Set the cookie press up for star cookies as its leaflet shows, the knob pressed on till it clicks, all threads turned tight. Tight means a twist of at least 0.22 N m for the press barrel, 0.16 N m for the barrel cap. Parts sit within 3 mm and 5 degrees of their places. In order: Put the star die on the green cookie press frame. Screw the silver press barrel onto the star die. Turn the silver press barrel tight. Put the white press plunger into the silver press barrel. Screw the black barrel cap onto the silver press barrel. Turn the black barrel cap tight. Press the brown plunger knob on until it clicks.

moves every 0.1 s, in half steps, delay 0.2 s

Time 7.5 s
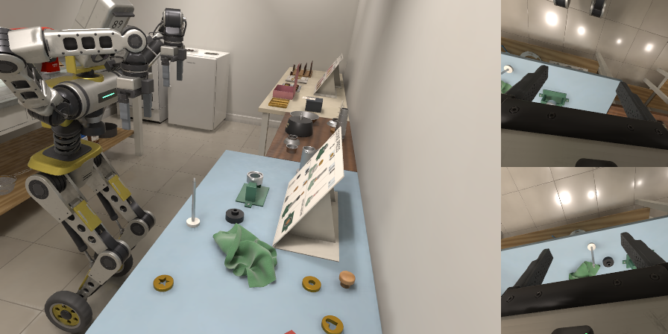C525 R428583482500600500520500598110e361538456 L435573569500600500519500598110e420533638

hold
B500500497
B500500490
B500500481
B500500472
R498500499 B500500463
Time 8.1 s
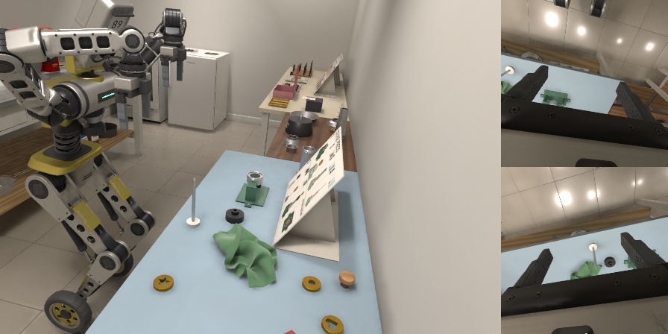C525 R426583479500600500523500597110e358538456 L435573567500600500522500597110e422533636

B500500454
L499500497 B500500446
B500500440
R498500499 B500500435
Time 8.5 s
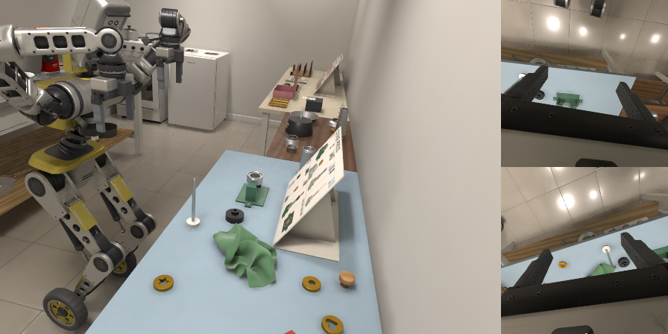C525 R413583470500600500536500593110e342538456 L434573555500600500536500593110e431533625

B500500430
B500500425
B500500422
B500500421
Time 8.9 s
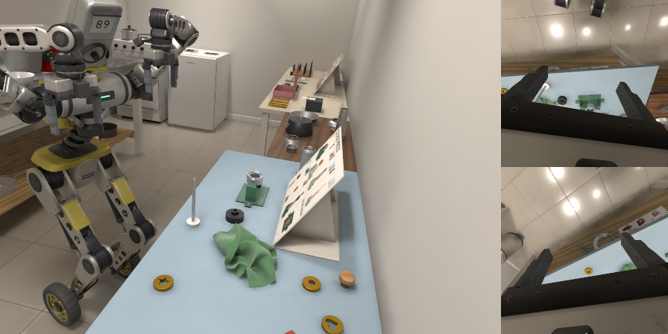C525 R390583458500600500555500583110e318538460 L430573537500600500555500584110e441532606

B500500421
B500500422
B500500424
B500500427
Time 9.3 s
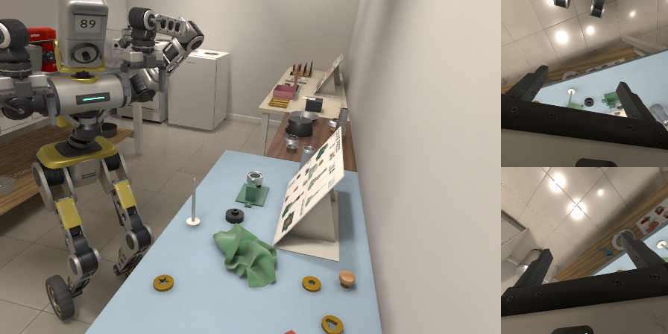C525 R362583452500600500574500568110e293538471 L420573518500600500574500568110e448532583

B500500431
B500500436
B500500442
B500500450
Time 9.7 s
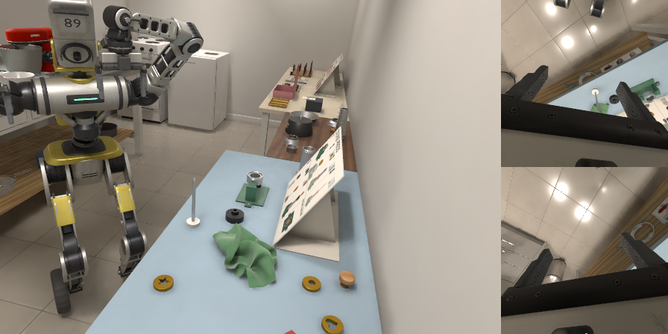C525 R337583452500600500587500550110e274538485 L407573504500600500586500550110e449532562

B500500458
B500500466
R503500499 B500500474
L502500501 B500500484
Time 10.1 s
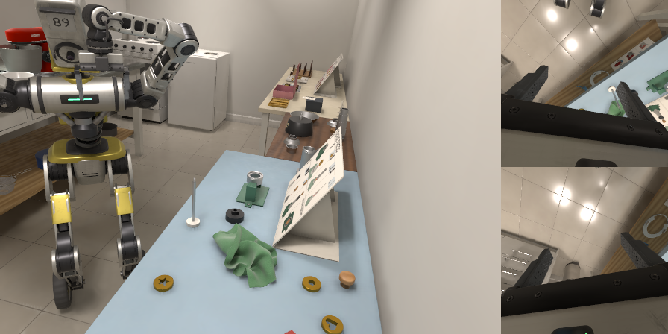C525 R321583455500600500593500538110e263538497 L398573497500600500592500538110e447532548

R503500499 B500500494
B505500504
B515500515
B527501526
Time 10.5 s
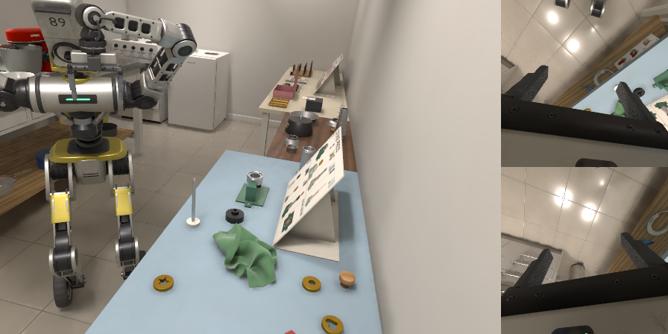C525 R319582455500600500593500536110e262538498 L397573496500600500593500536110e447533545

B537501536
B546502545
R503500499 L503500499 B554502552
B560503557
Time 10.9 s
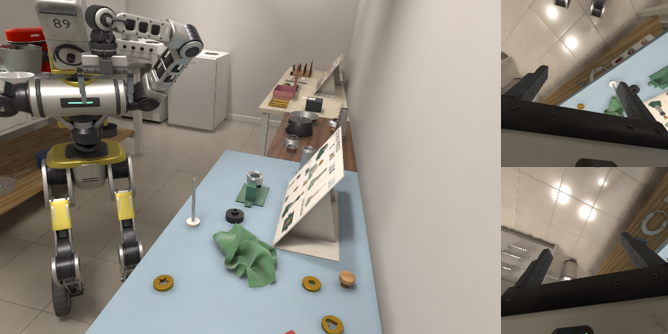C525 R337583438500600500589500545110e276538475 L410573487500600500589500546110e455533542

B563504561
B564504563
L501500503 B563504563
R500500500 B561503560
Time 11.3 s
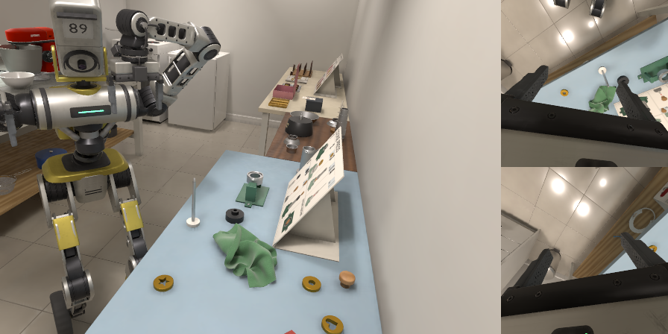C525 R374583413500600500579500561110e307538438 L437573475500600500579500561110e470533537

B556503555
B549503549
B541502541
B532501532
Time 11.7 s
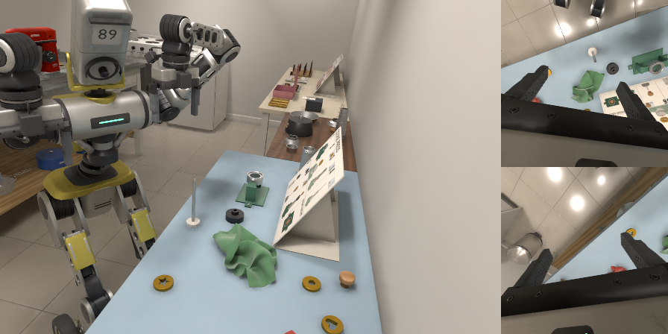C525 R412583397500600500567500574110e341538410 L463573468500600500567500574110e485533536

B521500521
B510500510
R495498502 L496498500
hold
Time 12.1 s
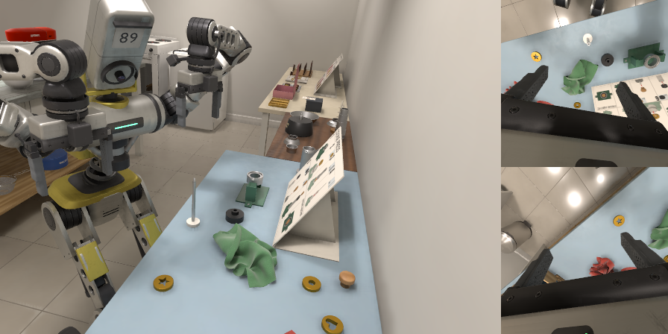C525 R428583392499600500562501578110e357537400 L474573467500600500562500579110e491533536

hold
hold
L496514482500500500462
L492530461
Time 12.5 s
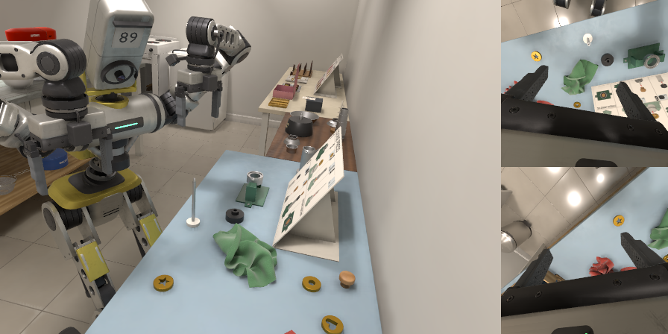C525 R427583392500600500562500578110e356538400 L473573467500600500562500579110e490533536

L491552442500498500500
L488570431500496500500
L486580426500496500500e495516431
L486586426500496500500e493522427
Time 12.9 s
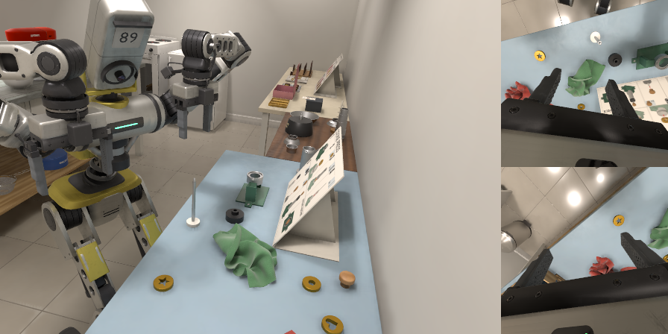C525 R427583392500600500562500578110e356538400 L471584455500600500561500579072e491535524

L486588426498496499500e491530426
L486590426498496499500e489536425
L487590429498494499500e487540424
L487592429497494501500e485546428
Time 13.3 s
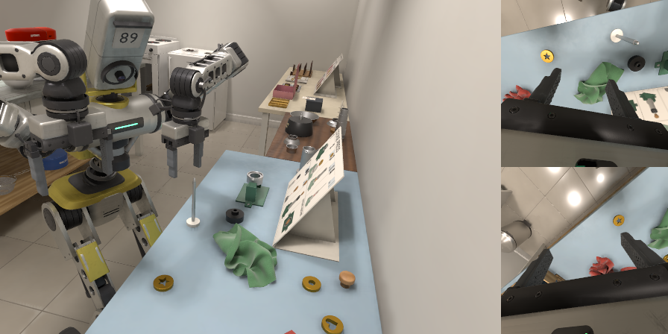C525 R427583392500600500562500578110e356538400 L468603439500600501558499581072e488541507

L487594429497494501500e481552428
L488594431e476558427
L487594433498496499500e474564433
L489596434498496499500e470572435
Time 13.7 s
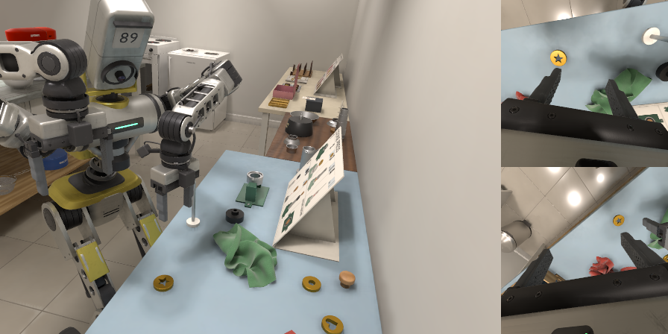C525 R427582392500600500562500578110e356538400 L465624423500600500555500583072e484553491

L490592440498496499500
L492586449e477582455
L496568466498498499500e491576472
L499548481e495554484
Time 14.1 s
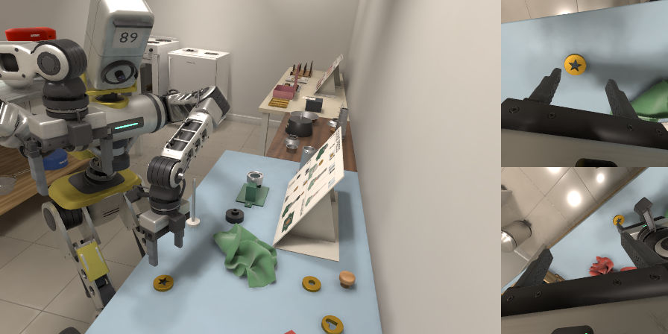C525 R427583392500600500562500578110e356538400 L462644410500600500553500585072e478570478

L500524491e498528492
L499508497e501510498
Le502500501
hold
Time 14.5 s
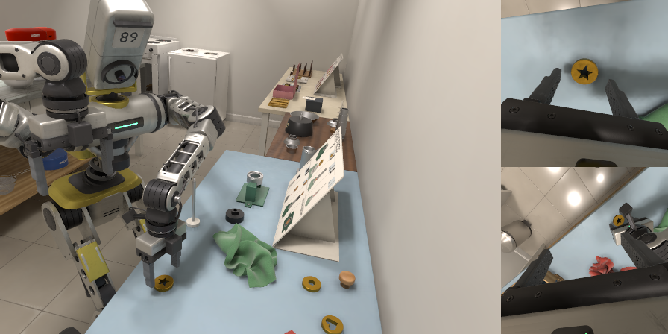C525 R427583392500600500562500578110e356538400 L462651408500600500552500585072e477578476

hold
L500518500
L498534499501498503500
L498532499
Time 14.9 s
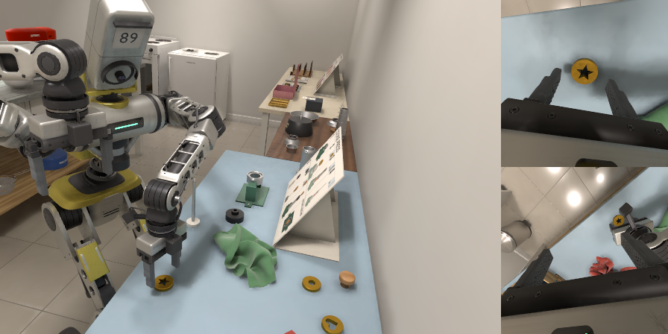C525 R427582392500600500562500578110e356538400 L462652408501600500552500585072e477578476

L500522500500500500500
hold
hold
hold
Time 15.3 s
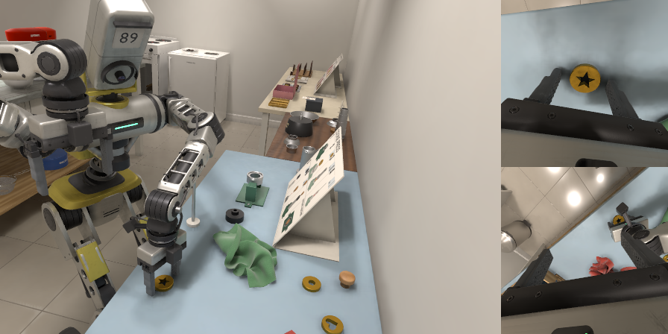C525 R427583392500600500562500578110e356538400 L462657408499600500552500586072e477582475

L502500501500500500460
L502500501500500500460
L500500500500500500460
L500500500500500500460
L500500500500500500490
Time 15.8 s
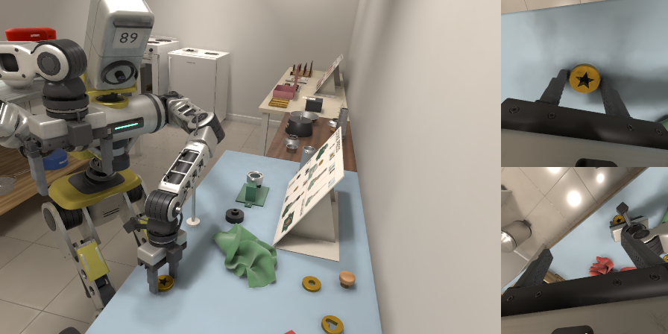C525 R427583392500600500562500578110e356538400 L462657408499600500552500585047e477582476

L500500500500500500490
L500500500500500500490
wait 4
L503484504
L505466512
L517456535
L528454561500498500500
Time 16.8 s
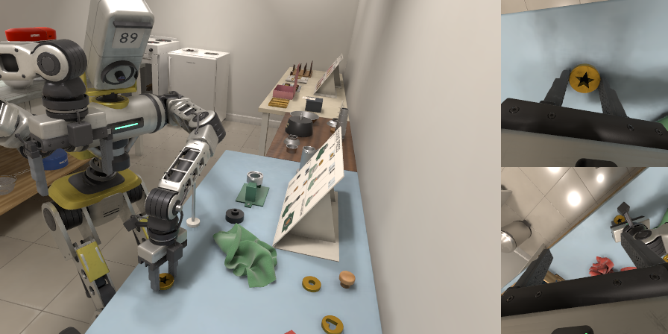C525 R427583392500600500562500578110e356538400 L462654409500600500552500586047e479579477

L539454581500496500500
L544454593502496501500
L546458602502496501500e562448590
L548462602502496501500e555452595
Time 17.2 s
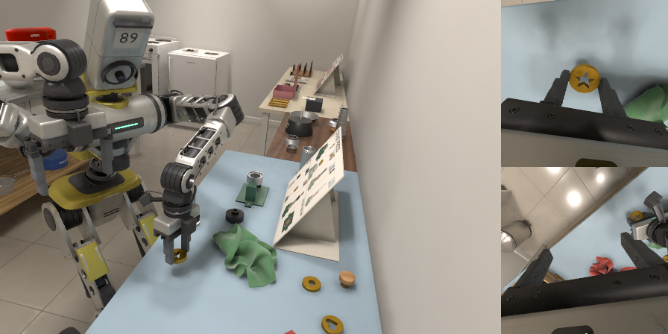C525 R427583392500600500562500578110e356538400 L470644426500600499550501587047e493568491

L548464602502494501500e547462600
L548466602502494501500e540468605
L549468605503494499500
L549468605503494499500
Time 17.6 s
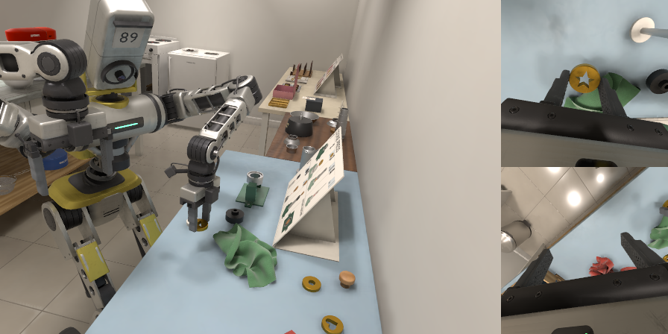C525 R427583392500600500562500578110e356538400 L481636448499600499547501588047e504559514

L549470605502494501500
L549472605502496501500e511498620
L551474606503496499500e502502620
L551476606503494499500e494514621
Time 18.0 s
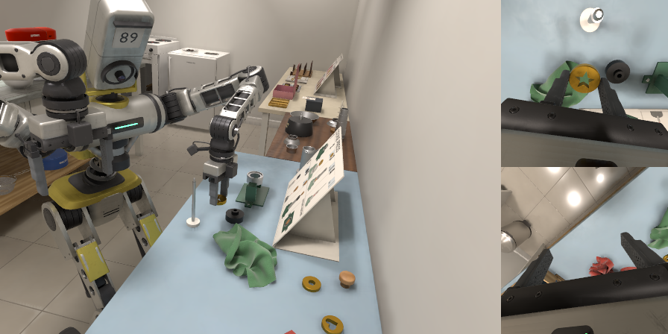C525 R427583392500600500562500578110e356538400 L492629471499600499543501590047e508557540

L551480606500494500500e486524620
L551482606500494500500
L550484608
L550490608503496499500
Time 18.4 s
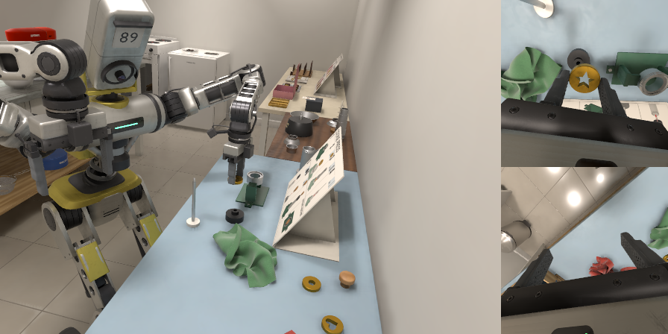C525 R427583392500600500562500578110e356538400 L503624494500600499539501592047e505562567

L546500602
L543510591502496501500
L532520566
L518526538
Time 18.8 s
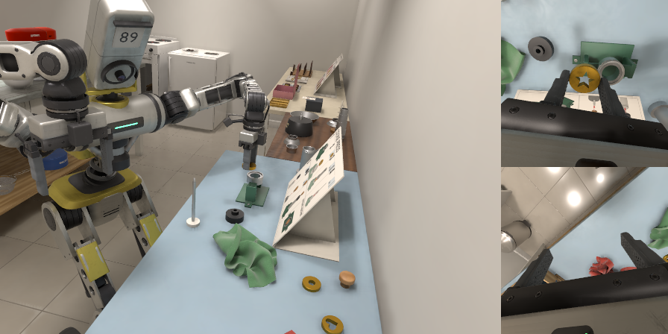C525 R427583392500600500562500578110e356538400 L513624516500600499537501593047e497576587

L509518517503500499500
hold
hold
hold
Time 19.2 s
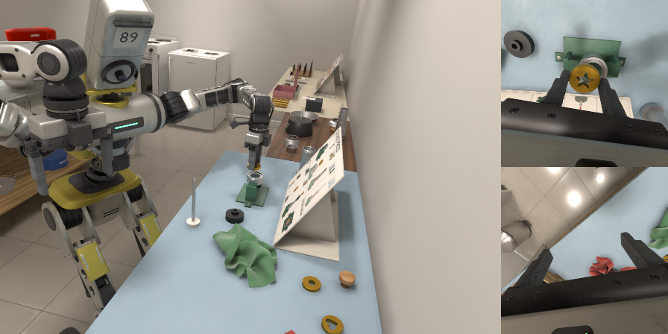C525 R427583392500600500562500578110e356538400 L515628521500600500536500593047e495580590

L504516509
L509532517
L509536517
L508530511
L504524505500500500500
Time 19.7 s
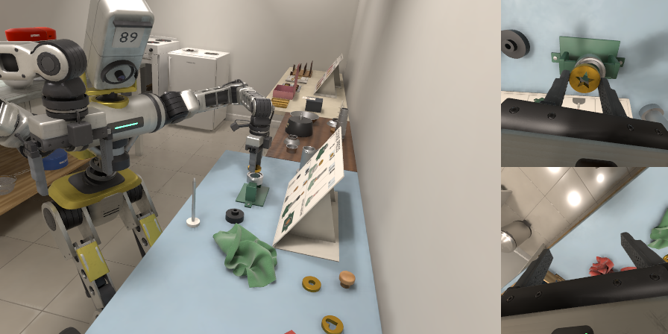C525 R427583392500600500562500578110e356538400 L516632524500600500536500593047e494583592

L501518503
L502510501
L500504500
hold
